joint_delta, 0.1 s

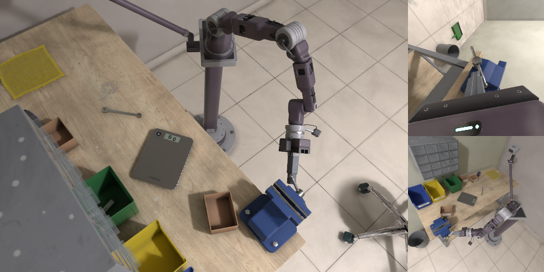R joints -40 59 -6 84 71 -37 30, 696 212 69, 88 -12 -46, 47 34 81, 0. Camera 1073 -124 1092, -48 4 -87, 5 100 2

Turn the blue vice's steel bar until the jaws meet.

R523501511371646526296500
